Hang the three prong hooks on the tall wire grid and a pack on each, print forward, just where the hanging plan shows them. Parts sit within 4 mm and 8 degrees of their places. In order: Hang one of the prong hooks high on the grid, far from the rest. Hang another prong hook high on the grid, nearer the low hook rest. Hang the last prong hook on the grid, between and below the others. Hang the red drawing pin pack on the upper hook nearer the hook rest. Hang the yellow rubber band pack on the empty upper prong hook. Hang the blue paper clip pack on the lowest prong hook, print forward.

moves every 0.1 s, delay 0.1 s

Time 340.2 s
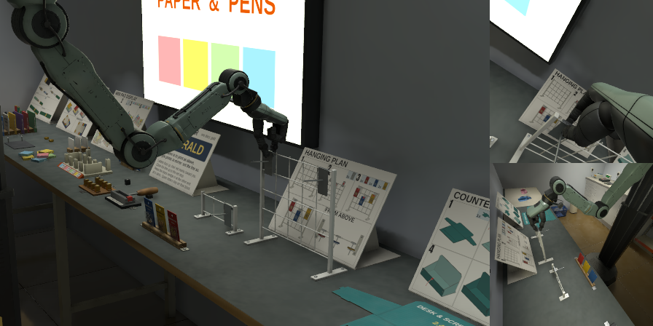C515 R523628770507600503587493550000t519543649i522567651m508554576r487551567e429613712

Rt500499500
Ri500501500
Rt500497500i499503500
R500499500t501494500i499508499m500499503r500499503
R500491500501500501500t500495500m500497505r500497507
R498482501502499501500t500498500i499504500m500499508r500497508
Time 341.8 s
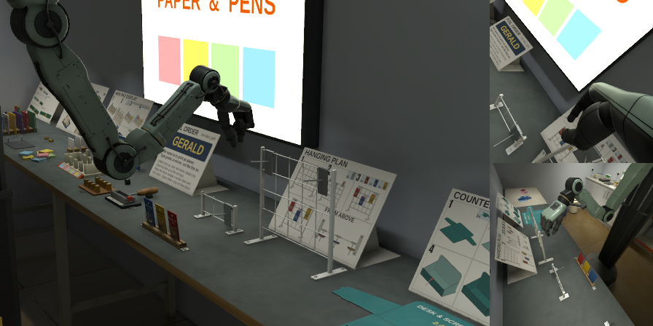C515 R496623784519598511551481584007t520537649i521575650m508552589r487548580e416620709

R480514511500485491500
R485518509499486490500
R489521507499488488500
R493522505499489487500
R494523505498488487500
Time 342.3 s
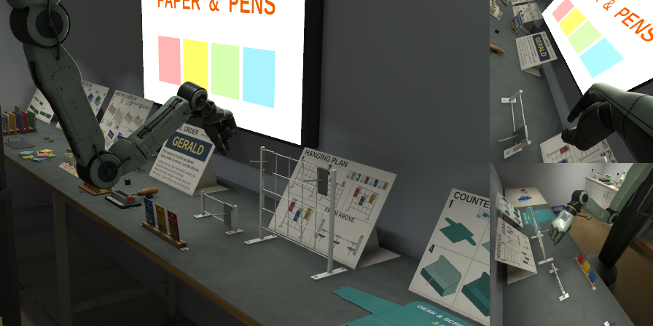C515 R487633789538591516520475595007t520538649i521575650m508552590r487548580e404626703

R495523505499488487500
R496524504499489487500
R496524504499489487500
R495524505499488487500
R495525504498488487500
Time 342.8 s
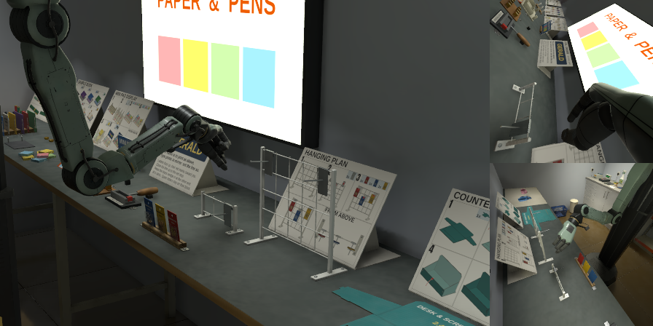C515 R486645792554581523494476597007t520538649i521575650m508552590r487548580e398628699

R496524504498489487500
R496524504499488487500
R496523504499488487500
R496524504498488487500
R496524504498488487500
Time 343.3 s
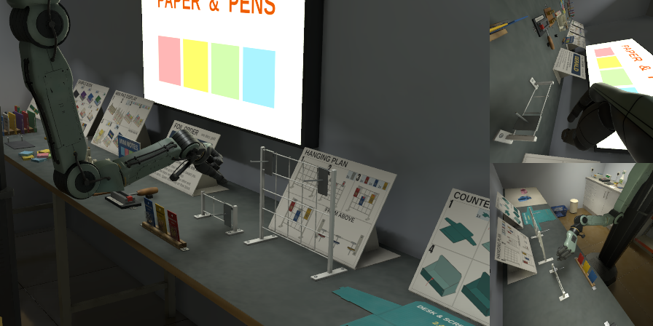C515 R484657795566567534468484593007t520538649i521575650m508552590r487548580e393630695

R497524504499488487500
R497525504499488487500
R498528504499489487500
R500533505500492489500
R501536504501495491500
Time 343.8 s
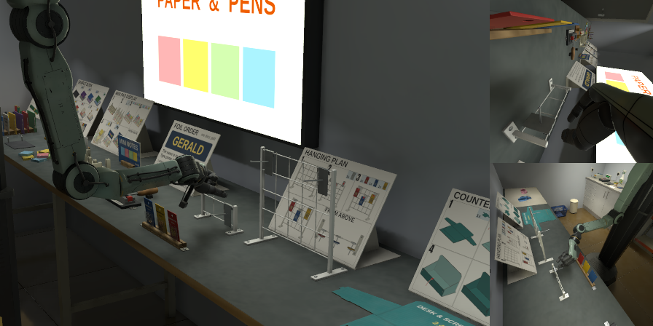C515 R483672798572550548446497584007t520538649i521575650m508552590r487548580e393630694

R501531502501497494500
R502522501501499496500
R501512501501500498500
R500504500
hold
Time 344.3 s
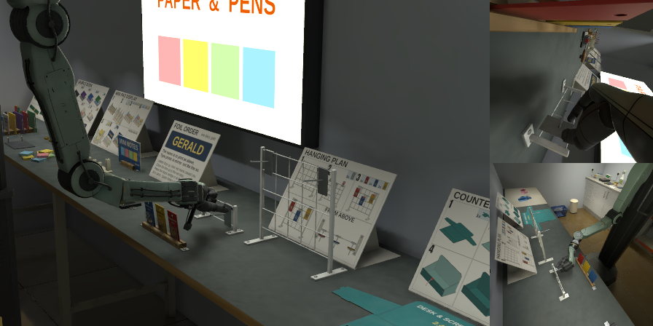C515 R484684799574543551443500582007t520538649i521575650m508552590r487548580e395629696

hold
R500504500
R501509501500499500500
R501511501
R501509500
R501505500
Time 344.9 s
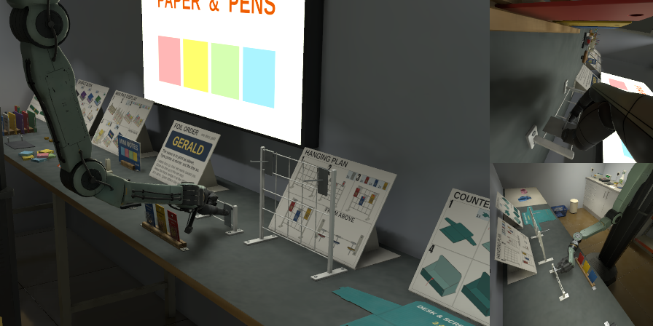C515 R484687800574543552443500582007t520538649i521575650m508552590r487548580e397629698

hold
hold
R500500499499500501500t500503500i500499500
R500501499t500506499i500496500
hold
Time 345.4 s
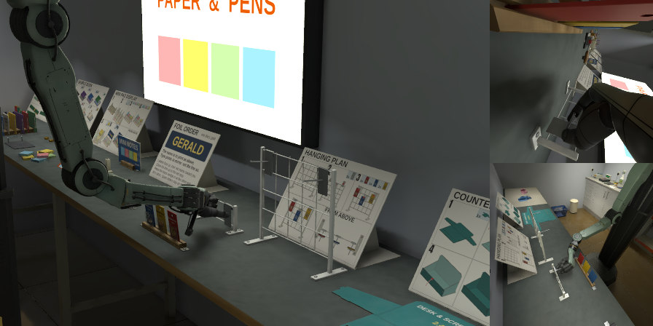C515 R484688799574544551443500582006t520538649i521575650m508552590r487548580e398628698

Rt500505500i500496500
Ri501496500
Rt500503500i501496500
Rt500504500i501496500
Rt500504500i500496500
